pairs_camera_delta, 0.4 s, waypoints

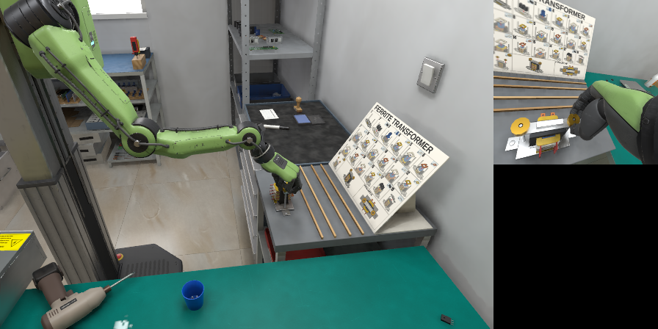R 123 71 954, 9 71 70, 91 23 -35, 15, tips 9 31 124, 22 61 126, 7 61 124, -10 43 56. Base. Camera 1519, -1 -84 -54

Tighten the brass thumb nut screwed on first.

position x=+0 y=+0 z=+1 rotation rx=+0.0 ry=+0.2 rz=+0.1 grip=+5 thumb thumb_x=+0 thumb_y=-3 thumb_z=+0 index index_x=+1 index_y=+3 index_z=+0 middle middle_x=+0 middle_y=+3 middle_z=+0 ring ring_x=+0 ring_y=+0 ring_z=+0 | base forward=+0 left=+0 turn_left=+0.0
